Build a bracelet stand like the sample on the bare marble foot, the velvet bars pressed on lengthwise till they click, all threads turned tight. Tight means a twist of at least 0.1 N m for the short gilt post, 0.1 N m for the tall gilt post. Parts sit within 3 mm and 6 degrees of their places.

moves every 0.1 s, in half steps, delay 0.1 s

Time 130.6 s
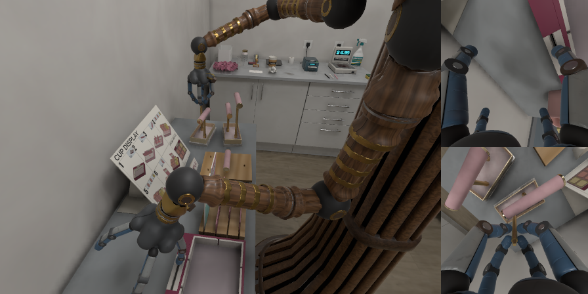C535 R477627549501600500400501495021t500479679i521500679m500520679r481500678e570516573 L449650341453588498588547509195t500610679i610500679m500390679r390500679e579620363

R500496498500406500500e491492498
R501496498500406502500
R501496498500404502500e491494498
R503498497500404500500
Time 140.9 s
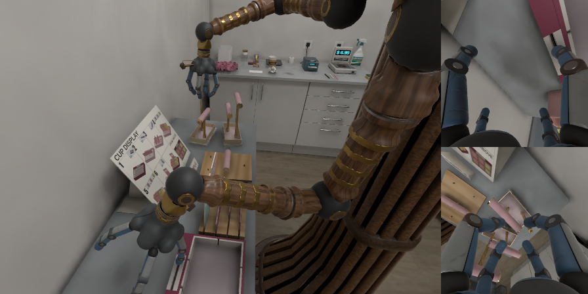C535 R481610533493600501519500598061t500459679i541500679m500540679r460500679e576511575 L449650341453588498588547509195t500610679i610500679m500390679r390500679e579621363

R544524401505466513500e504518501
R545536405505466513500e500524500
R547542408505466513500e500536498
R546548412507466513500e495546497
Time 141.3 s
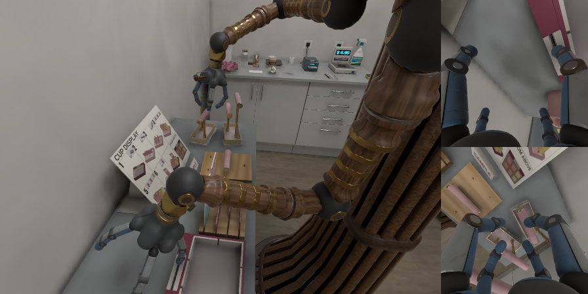C535 R490617511482598502493497600061t500459679i541500679m500540679r459500679e577515575 L449650341453588498588547509195t500610679i610500679m500390679r390500679e579621363

R547552416507466513500e488548493
R550556418510466514500e485554491
R550560420512466514500
R551562422511468512500
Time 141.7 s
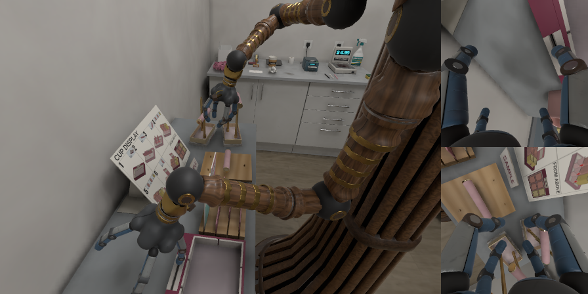C535 R500629493471596503468488594061t500459679i541500679m500540679r459500679e575526574 L450650341453588498588547509195t500610679i610500679m500390679r390500679e579621363

R550564426511470512500e478574477
R550568428511470512500e474576469
R549568430511472512500e473576467
R541558442510478508500e476566469
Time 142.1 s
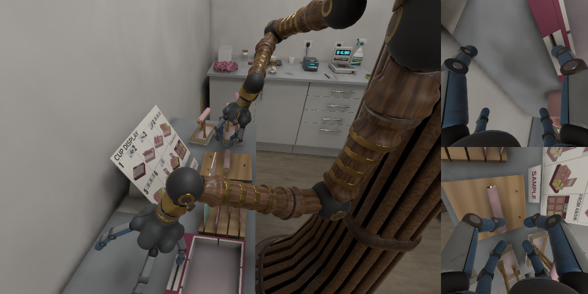C535 R511644478462592503449476582061t500459679i541500679m500540679r459500679e571543569 L449650341453588498588547509195t500610679i610500679m500390679r390500679e579621363

R531544457508486506500e484550475
R517524477
R506506492500498500500
hold
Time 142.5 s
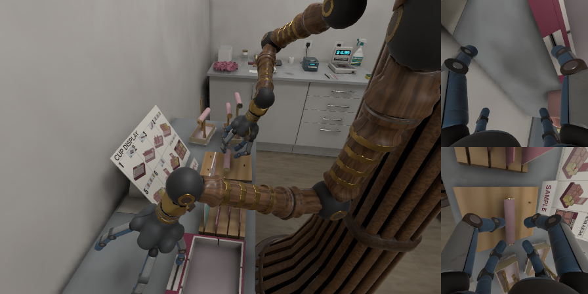C535 R516652470458591504443470576061t500459679i541500679m500540679r459500679e567554563 L449650341453588498588547509195t500610679i610500679m500390679r390500679e579620363

hold
R500514500
R496528501502500500500
R496530501
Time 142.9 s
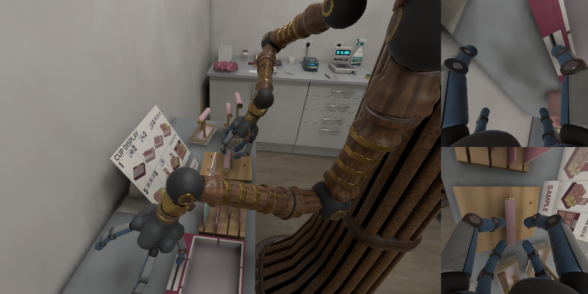C535 R516655471458591503442471576061t500459679i541500679m500540679r459500679e568554563 L449650341453588498588547509195t500610679i610500679m500390679r390500679e579620363

R498528499
R496530499e496514493
R494532499e494512493
R494532499e496512493
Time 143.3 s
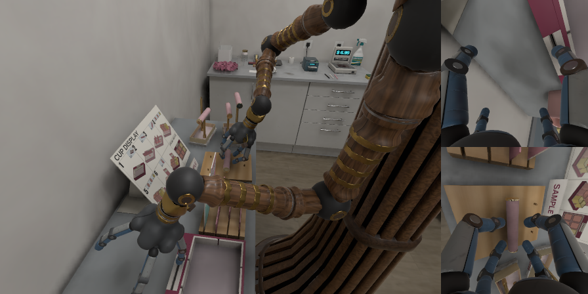C535 R514662471458591504442470576061t500459679i541500679m500540679r459500679e567558561 L450650341453588498588547509195t500610679i610500679m500390679r390500679e579621363

R496526499e496512493
R500516498e497508497
R501504498
hold
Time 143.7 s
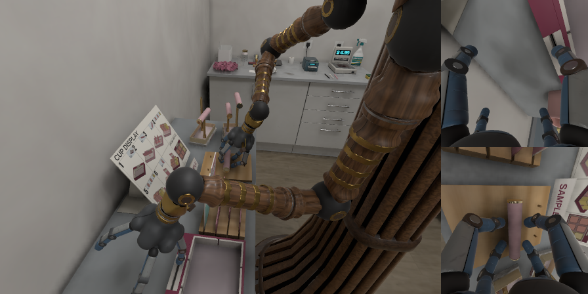C535 R513667471458591504442470576061t500459679i541500679m500540679r459500679e567561560 L449650341453588498588547509195t500610679i610500679m500390679r390500679e579621363

hold
Rt500505500i494500500m500494500r505500500
hold
Rt500505500i494500500m500494500r505500500
Rt500505500i494500500m500494500r505500500
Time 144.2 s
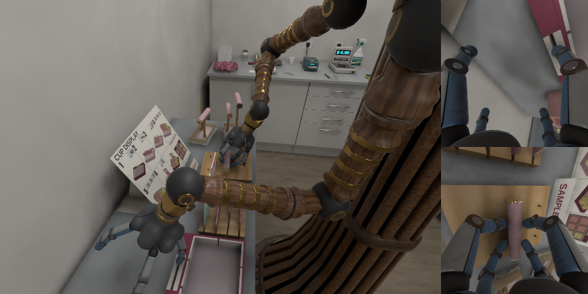C535 R513667471458591504442470576052t500464679i536500679m500536679r463500679e567561560 L449650341453588498588547509195t500610679i610500679m500390679r390500679e579621363

Rt500504500i494500500m500494500r505500500
Rt500505500i494500499m500497499r505500500
Rt500505500i499500499m500500499r505500500
Rt500502499i495500498m500494498r504500498
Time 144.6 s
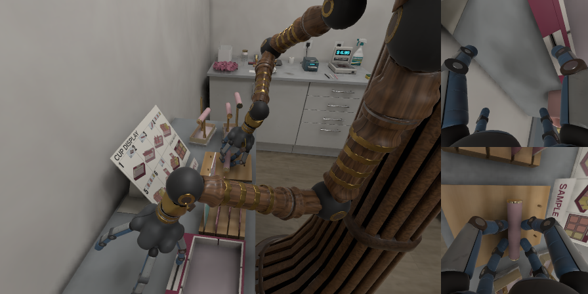C535 R513667471458591504442470576044t500468679i532500680m500532679r467500679e567561560 L449650341453588498588547509195t500610679i610500679m500390679r390500679e579621363

Rt500504497i490499495m500488495r509500495
Rt500507495i484499493m500483493r512501493
Rt500508496i487499494m499486494r511502495
R501494498i490498496
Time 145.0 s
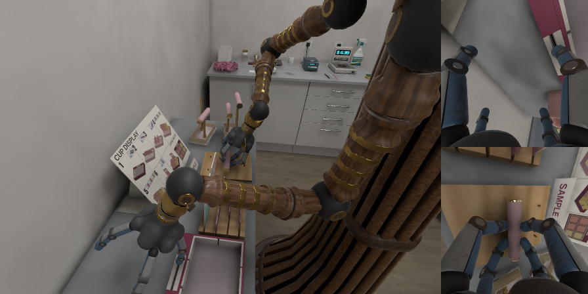C535 R513667471458591504442470576040t500469678i528501677m501529678r471498677e567561560 L449650341453588498588547509195t500610679i610500679m500390679r390500679e579621363

R503480497m497488495
R502464500i490497496r510503496
R496460507r510504496e495470512
R486460518e494462516
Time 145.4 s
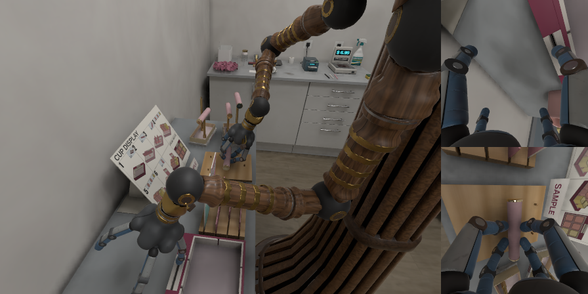C535 R513662472458591504442470576039t500470678i528501678m501528678r471498678e567559561 L449650341453588498588547509195t500610679i610500679m500390679r390500679e579621363

R475448533500502500500e496444524
R464434548e501426531
R460428557500504500500i491496496m496489495e506414532
R460428563500506500500e509410529
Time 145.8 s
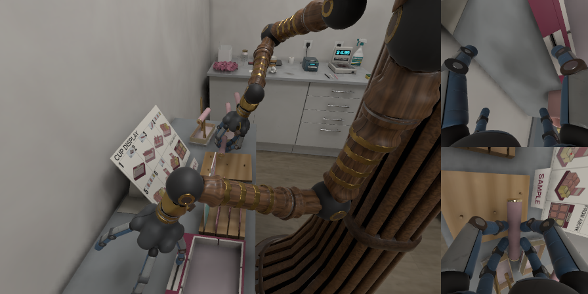C535 R506650480459591504443471577039t500470678i528501678m501528678r471498678e567546566 L449650341453588498588547509195t500610679i610500679m500390679r390500679e579621363

R461428567500506502500e515408527
R461430569500506502500e516406523
R462432571500506500500t500508497i491495496m495489495r510505496e516406517
R462436573500506500500e520406514
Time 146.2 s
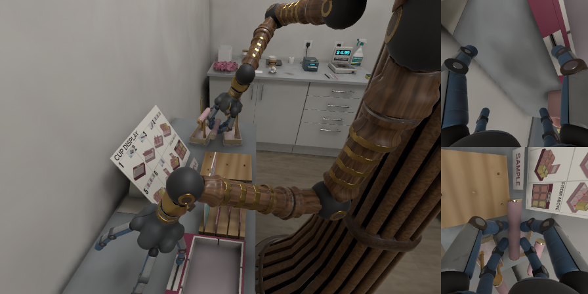C535 R497634496458591506447470580039t500470678i528501678m501528678r471498678e570526572 L450650341453588498588547509195t500610679i610500679m500390679r390500679e579621363

R463438577500506502500e523410511
R466440580500506502500e526416504
R469442582500506500500i491494496r510506495e525418500
R469444582500506500500e522420497
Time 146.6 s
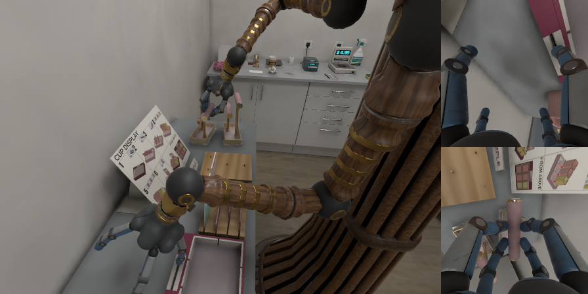C535 R489621514459591508451470582039t500470678i528501678m501528678r470498678e576505575 L450650341453588498588547509195t500610679i610500679m500390679r390500679e579620363

R470448586500506502500e519424493
R472452587500506502500
R475456591500506500500t500508496i491493496m494488494r510507495
R477458592e528462495
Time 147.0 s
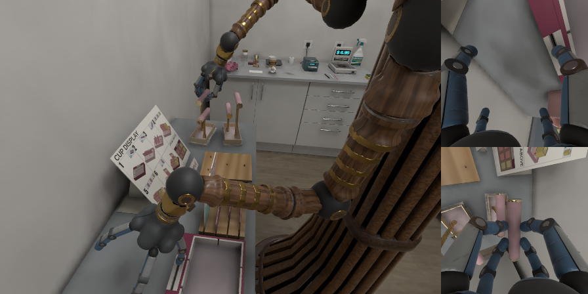C535 R482610533459591510455470584039t500470678i528501678m501528678r471499678e581488574 L449650341453588498588547509195t500610679i610500679m500390679r390500679e579621363

R480464594502504501500e529484499
R483472591502506501500e520486499
R489480573500504502500e510490498
R495488547500502502500e517508504
